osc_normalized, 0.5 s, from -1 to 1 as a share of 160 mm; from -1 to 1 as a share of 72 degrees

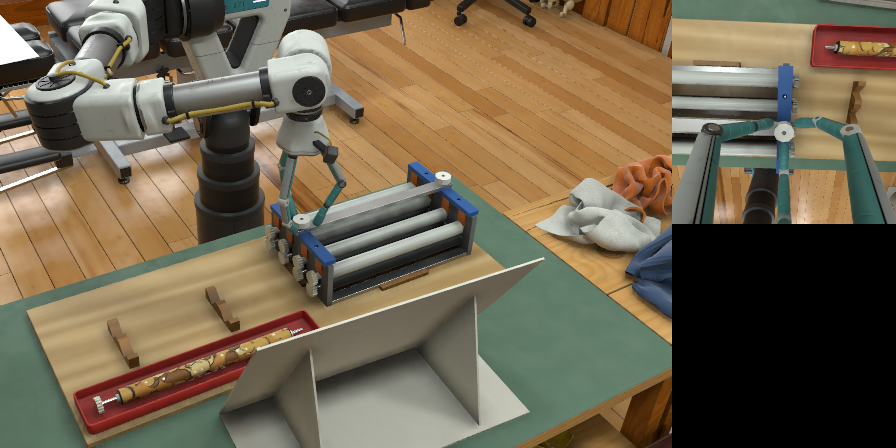R 502 -93 126, 0 0 -100, -47 -89 0, 36, tips 0 -25 199, 21 12 199, -21 12 199. Base. Camera 1524 -677 958, -69 44 -58, 51 86 4

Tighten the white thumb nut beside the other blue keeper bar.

[0.000, -0.005, 0.003, -0.004, 0.001, 0.781, 0.58, 0.000, 0.000, 0.000, 0.000, 0.000, 0.000, 0.000, 0.000, 0.000, 0.000, 0.000, 0.000]
